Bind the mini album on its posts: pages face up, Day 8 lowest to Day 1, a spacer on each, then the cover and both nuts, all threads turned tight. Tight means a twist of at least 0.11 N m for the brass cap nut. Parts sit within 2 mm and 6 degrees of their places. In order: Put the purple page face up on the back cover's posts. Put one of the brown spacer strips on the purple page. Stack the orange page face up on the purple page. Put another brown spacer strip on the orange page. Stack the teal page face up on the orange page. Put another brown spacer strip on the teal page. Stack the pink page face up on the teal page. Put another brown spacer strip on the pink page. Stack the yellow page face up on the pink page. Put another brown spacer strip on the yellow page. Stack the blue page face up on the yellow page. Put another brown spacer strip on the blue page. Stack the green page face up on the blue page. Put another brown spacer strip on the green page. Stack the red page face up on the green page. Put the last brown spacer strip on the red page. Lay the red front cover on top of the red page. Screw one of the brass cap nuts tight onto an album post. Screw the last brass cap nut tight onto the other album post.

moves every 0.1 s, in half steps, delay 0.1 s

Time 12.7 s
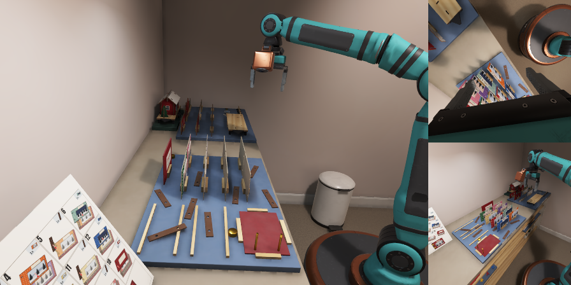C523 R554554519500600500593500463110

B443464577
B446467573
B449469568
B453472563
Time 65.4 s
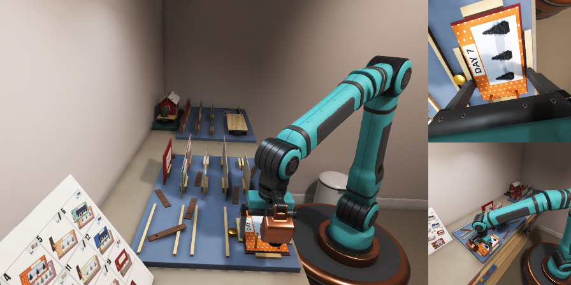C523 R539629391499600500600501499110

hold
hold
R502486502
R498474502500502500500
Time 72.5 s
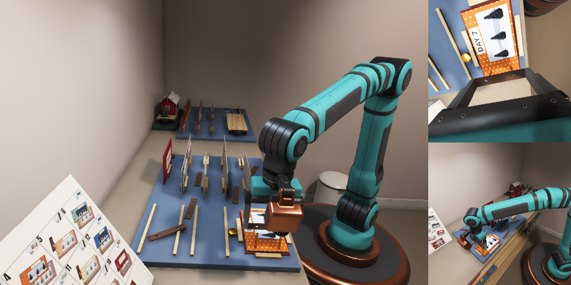C523 R539614382500600500600500498104

hold
hold
R500500500
R500502496500498502500
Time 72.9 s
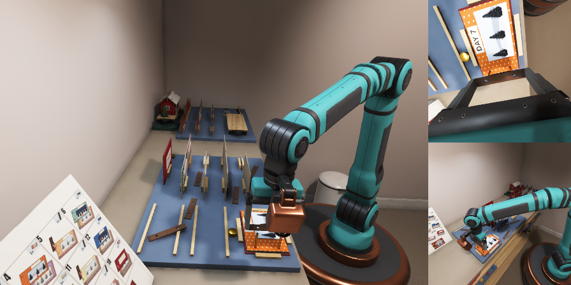C523 R539614382500600499600500498104

R502506494
R502508494
R502512498
R502516500
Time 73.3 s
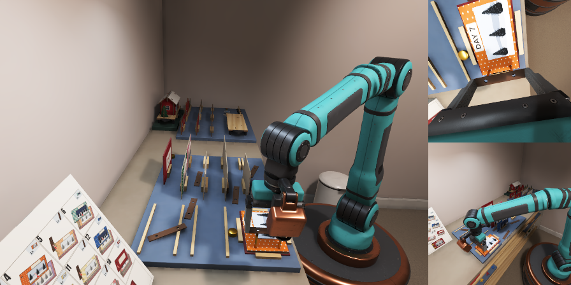C523 R539615381499600500600501499104

R502526502
R502536502
R500548502
R500550502
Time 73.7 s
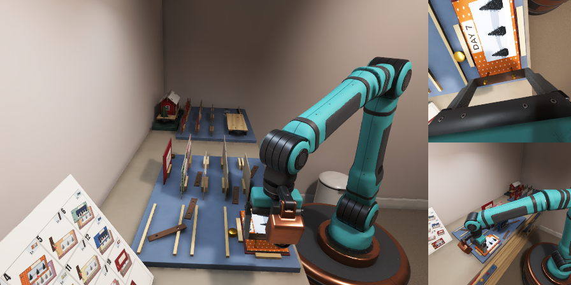C523 R539621381499600500600501499104

R500540502
R502526502
R502512502
hold
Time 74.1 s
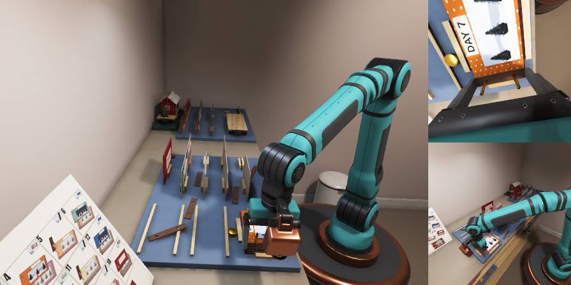C523 R539628381499600500600501499104

hold
hold
R502498502500500502510
hold
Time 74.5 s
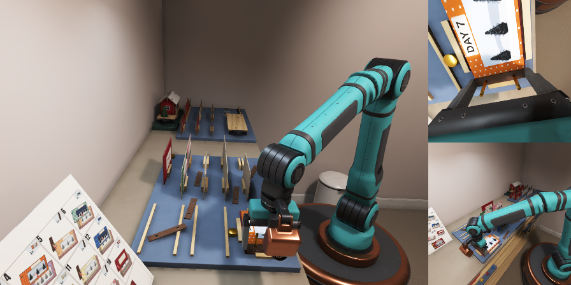C523 R539628381500600499600500499105

hold
hold
R502488502
R502474502
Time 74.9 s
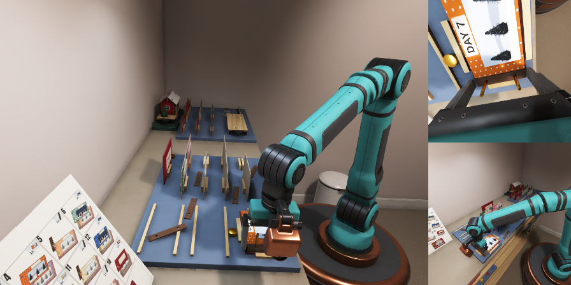C523 R539628381499600500600501499110

R502444504
R500418510
R500402530
R500402554500500500460
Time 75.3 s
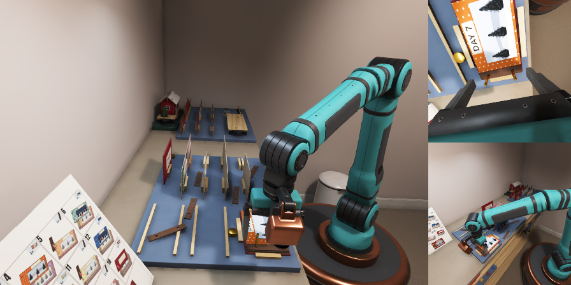C523 R539619382499600500600501499110

R501410582500500500460
R501420600500500500460
R501424610500500500460
R501426612500500500460
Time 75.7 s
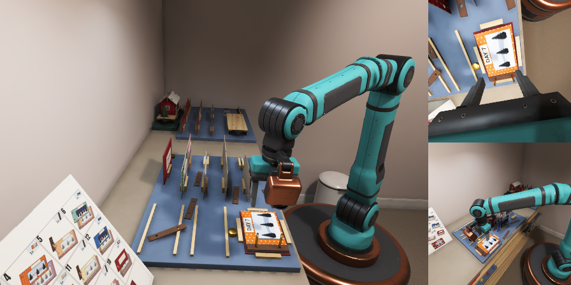C523 R539603396499600499600501499056

R501428614502500500478
R501430614
R497440618
R493450620
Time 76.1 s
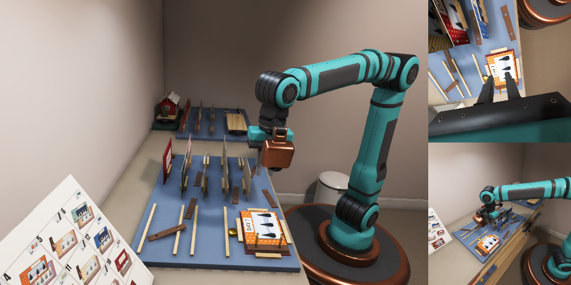C523 R539591415499600499600501499024

R485470626
R481484628
R477496632
R477498632
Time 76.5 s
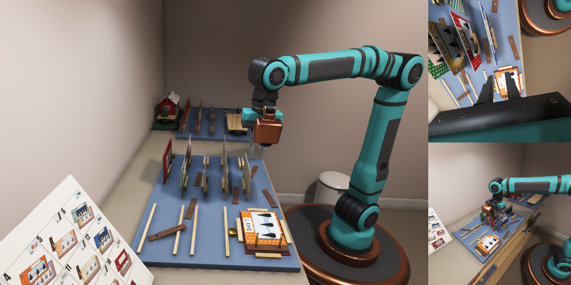C523 R536586437499600499600501499024

R473504632502502498500
R469510630
R461518626
R458524625
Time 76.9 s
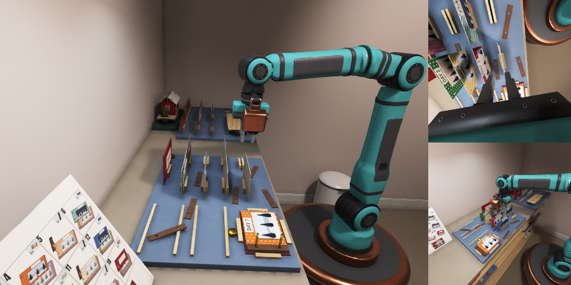C523 R531587460500600499600500498024

R456528625
R454530625
R454530621
R456530615
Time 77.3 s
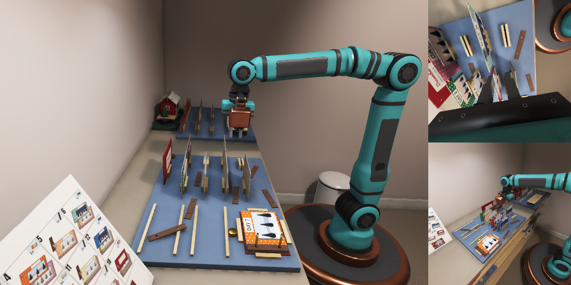C523 R523592481500600499600500498024

R466532593
R477530566
R487526536
R494516516
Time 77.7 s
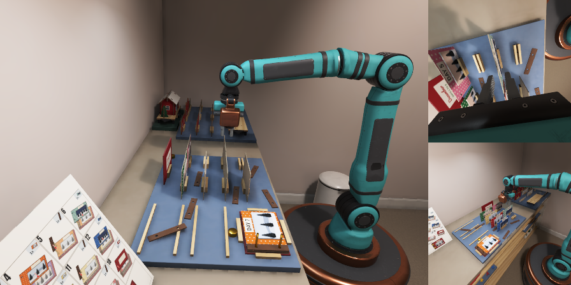C523 R517597496500600500600500498024

R498508506
hold
hold
R502498500
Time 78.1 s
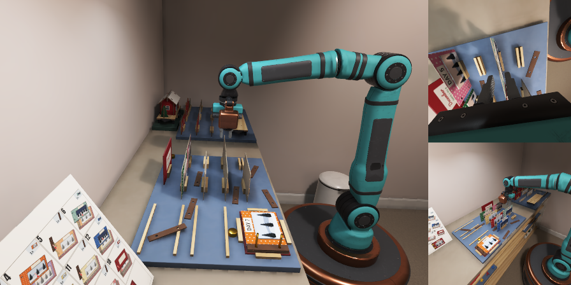C523 R517599497500600500600500498024

hold
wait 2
R502506502
R502516502
R502532504
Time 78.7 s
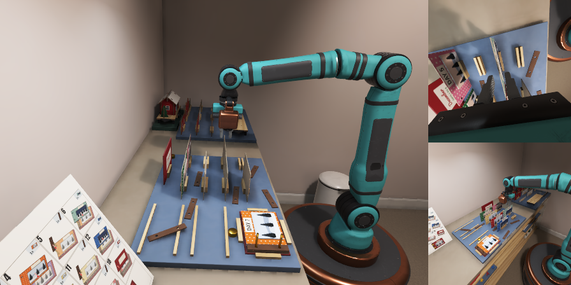C523 R517600497500600500600500498024

R502544504
R502540502
R500528502
hold
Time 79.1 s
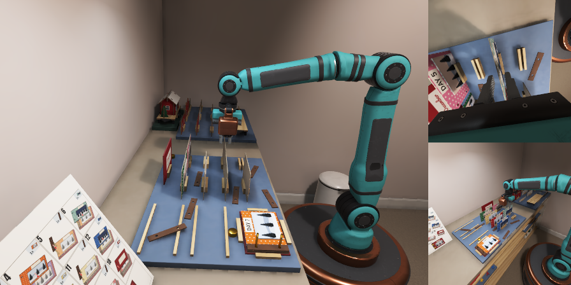C523 R517606497500600500600500498024

R502504502
hold
R502498500500500500476
hold
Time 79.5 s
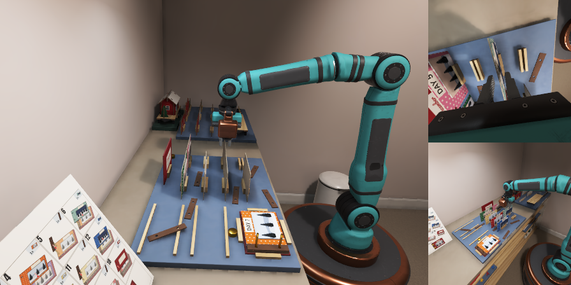C523 R517608497500600500600500498024

hold
hold
R502498502
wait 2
R502490502
R502478502
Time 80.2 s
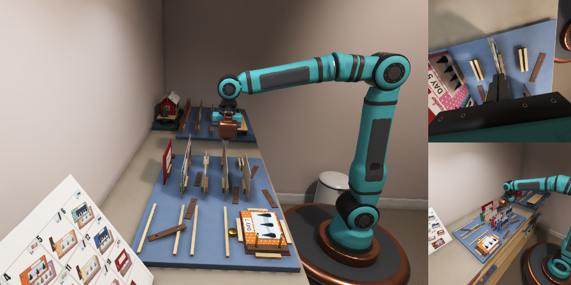C523 R517608497500600500600500498001

R502452502
R502426502
R502398502
R502378500
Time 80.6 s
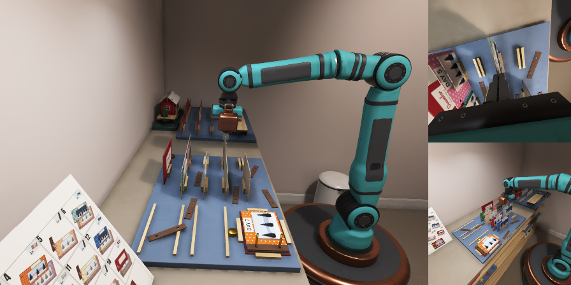C523 R517599497500600500600500498001

R500368498
R496372494500502500500
R482396474500510500500
R465426449500520500500
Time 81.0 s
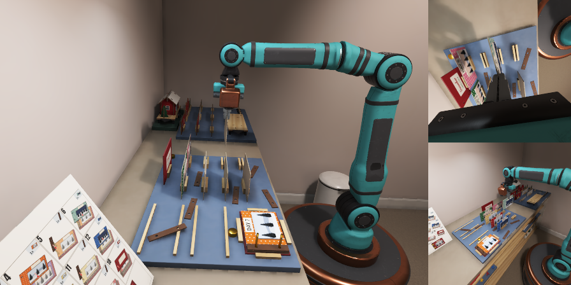C523 R516577496500600500600500498001

R445460420500530500500
R431484400500538500500
R423496392498540500500
R421500390498542500500
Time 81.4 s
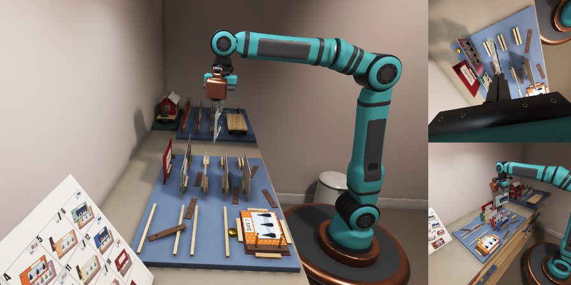C523 R506570482500600501598500479001

R421498390498542500500
R421498389498542501500
R422498389498542501500
R422500389497542499500
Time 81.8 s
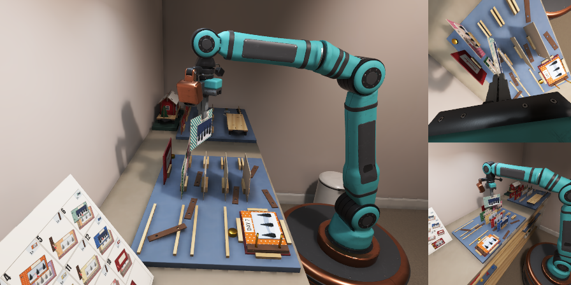C523 R492570463500600500589500455001

R422498390496540497500
R422498393491540494500
R431498402486534488500
R439498413479530481500
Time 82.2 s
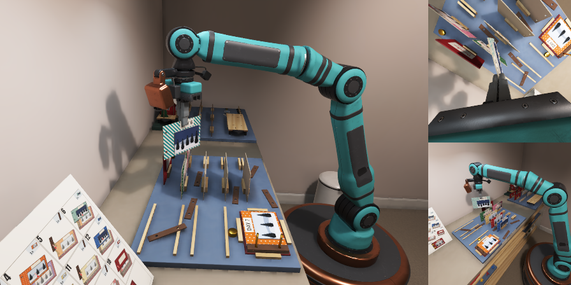C523 R478570443502600497575496434001

R448500426474522475500
R453502436469518472500
R463514449466512469500
R469528459463508467500
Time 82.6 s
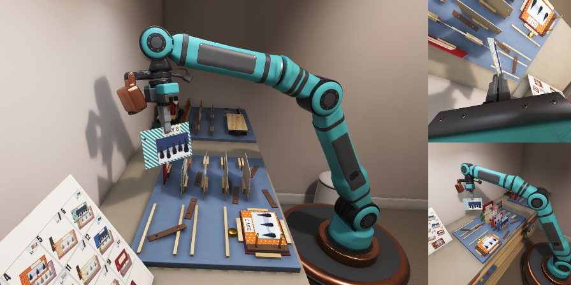C523 R468571429516597481563475427001

R479548472462504468500
R485564480461502468500
R490572487460500470500
R490574487460500470500
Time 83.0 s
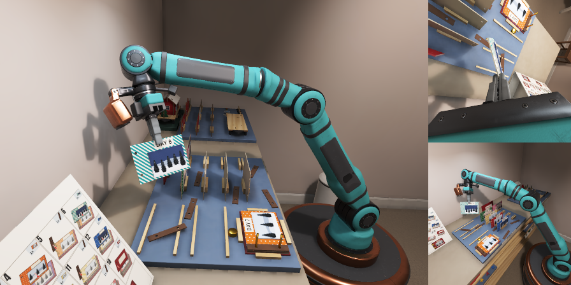C523 R464580423533586460554448433001

R490574487460500470500
R489576488463500470500
R490584490466500472500
R492592491472500477500
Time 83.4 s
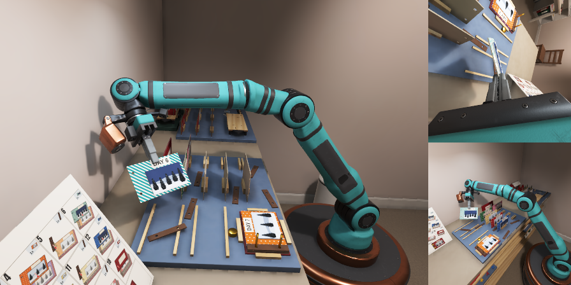C523 R462594420547567442543426448001

R497600495481500485500
R501598498
R502576501
R503548503
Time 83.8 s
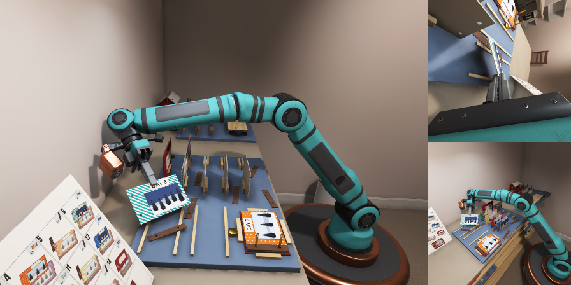C523 R461611419553556436535417457001

hold
R502506501
hold
hold
R503498503500500500540
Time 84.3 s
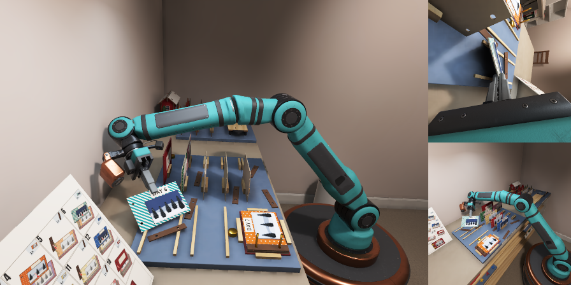C523 R461616419552556436536417457001

R503496503500502500540
R503496503500502500540
R500496503499500502540
R500498503499500502540
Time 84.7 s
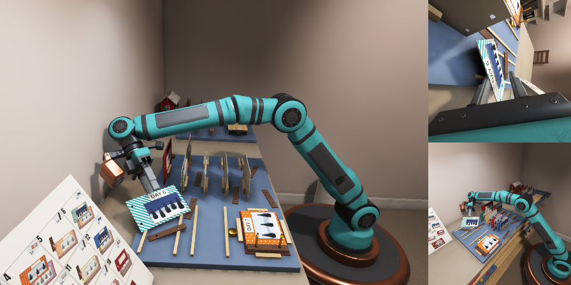C523 R461616419552556436535417456047

R502498501500500500540
R502496501500500500523
hold
hold
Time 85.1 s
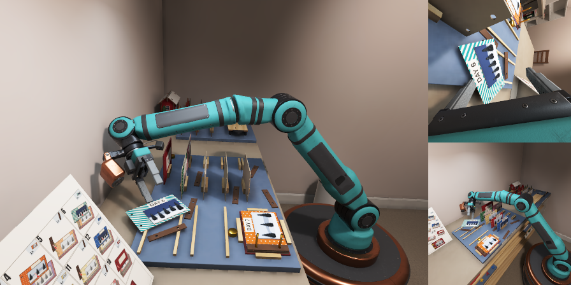C523 R461616419552556436535417456110

R500496503503500503500
R499496502508500506500
R497496497517500514500
R498500490525500520500
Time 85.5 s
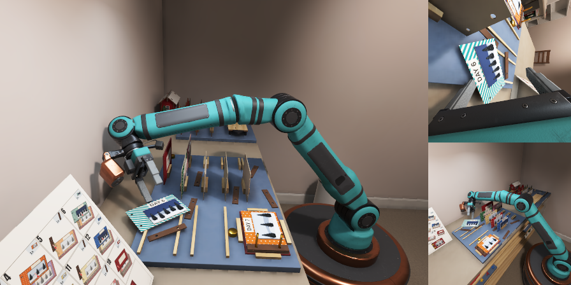C523 R461616419551558437537418455110

R499504486531500525500
R498508483534500528500
R499508482536500529500
R499506482535500530500
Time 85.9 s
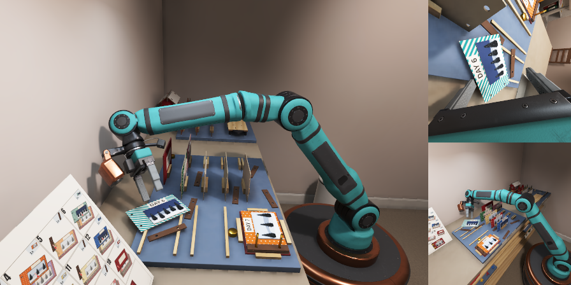C523 R460617417543574448546433443110

R499506482535500530500
R498506483535500530500
R498506483536500529500
R500508484536500529500
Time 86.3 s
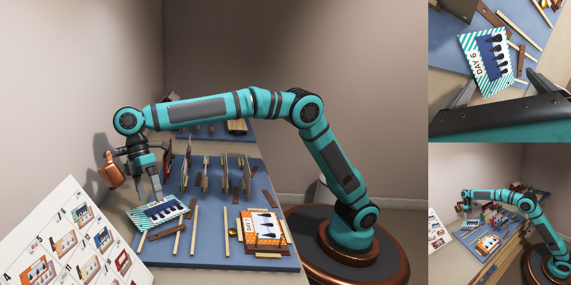C523 R460619413528590465556455431110

R500508487536500529500
R501506493533500529500
R500504497531500528500
R500504500527500524500
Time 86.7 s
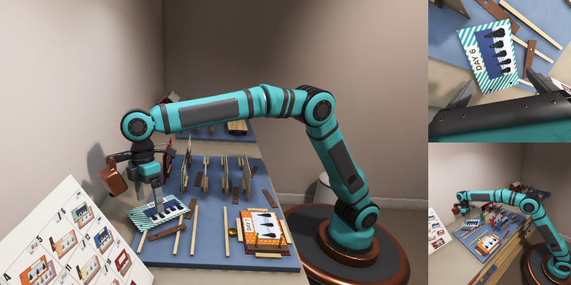C523 R459621411512598486562481424110

R502500501520500516500
R503502503512500510500
R502500501
hold
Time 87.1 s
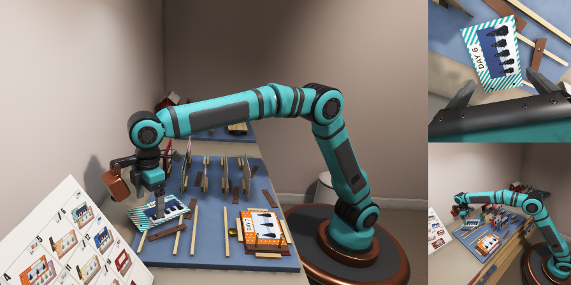C523 R459622411501600499563499422110

hold
hold
R502502501
R502510501
R500520503
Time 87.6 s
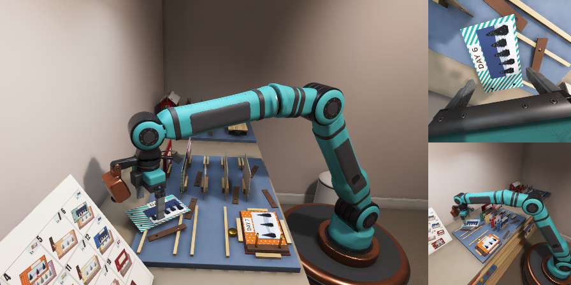C523 R459622410500600500563500422110

R500528503
R500530503
R502528501
R502518501
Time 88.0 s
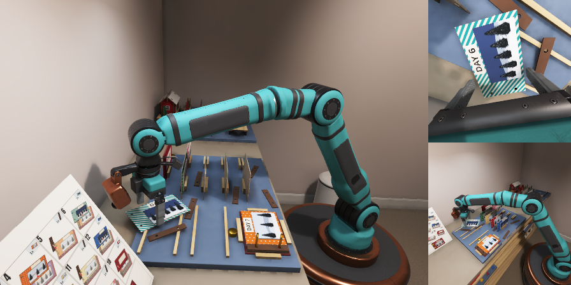C523 R459628411500600500563500422110

R502510501
hold
hold
hold
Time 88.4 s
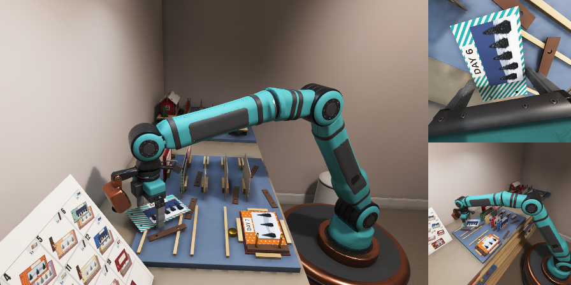C523 R459630410500600500563500422110

R503496503500500500489
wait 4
R500498503500500500493
R500498503500500500504
hold
hold
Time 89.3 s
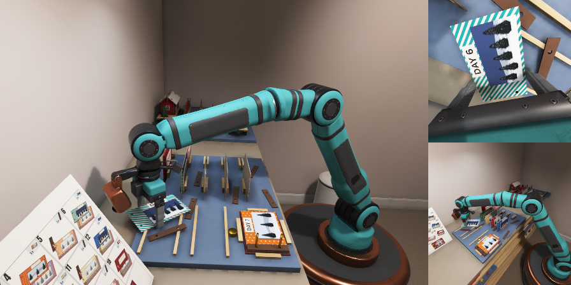C523 R459630411500600500563500422104

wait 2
R502490501
R503478500500498500500
R513458493500496500500
R528442481499490502500
R553438461500482500500
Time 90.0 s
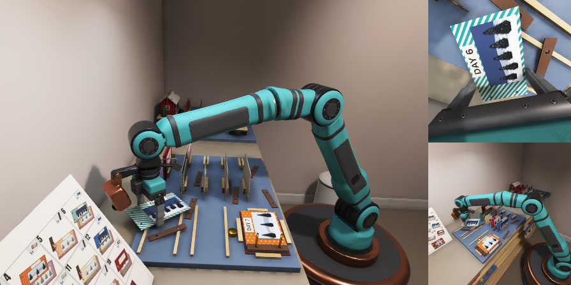C523 R460627410500600500564500423104

R576444444500474500500
R593454430500468500500
R600462427500464500500
R608468431499462499500
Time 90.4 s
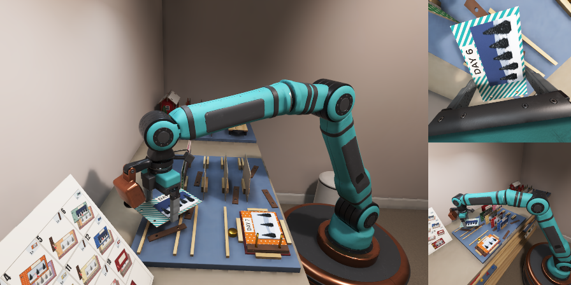C523 R471618401500600500574501432104

R614476440499462498500
R620484455499464498500
R624488468500464500500
R630492482500464500500
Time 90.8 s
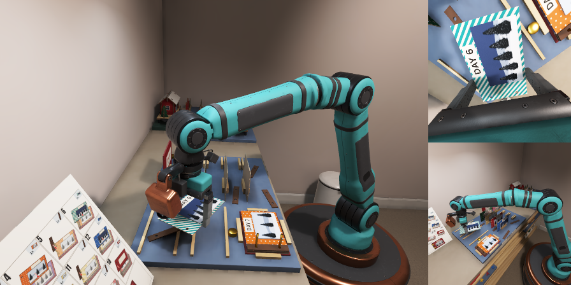C523 R490614390500600500587500451104

R632496496499464498500
R631496512499464498500
R628498526499464498500
R628496537499464498500
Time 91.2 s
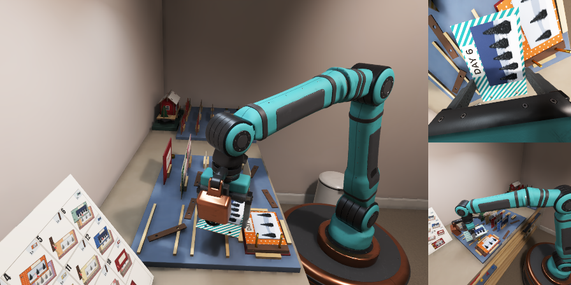C523 R513613388500600500596501472104

R622498539500466498500
R603500533500470498500
R576504525500478500500
R543506515
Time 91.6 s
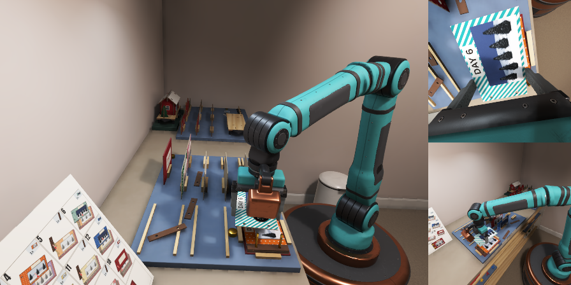C523 R534614394500600500600500493104

R520504507
R508502504
hold
hold
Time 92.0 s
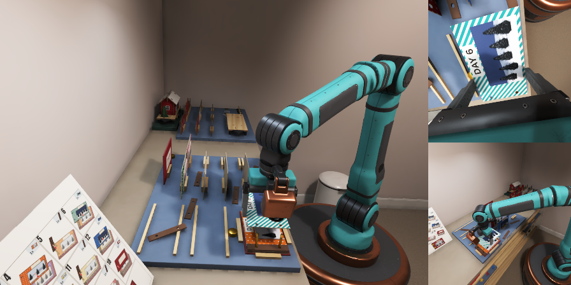C523 R539615396500600500600500498104

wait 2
R500496496500498500500
R502498490
R502498482
R502500478500498502500
